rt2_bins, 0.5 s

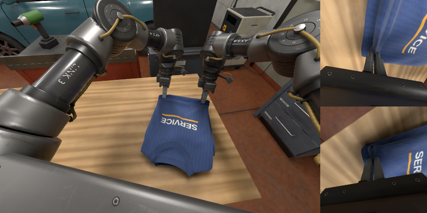R 583 -121 83, -28 -1 -96, -96 -3 28, 6. L 578 84 83, -28 -1 -96, -96 -3 28, 5. Base. Head 12 52. Camera 124 16 560, 61 12 -78, 20 -98 0

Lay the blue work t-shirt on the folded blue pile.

0 131 128 124 128 128 128 245 131 128 124 128 128 128 255 128 128 128 128 128
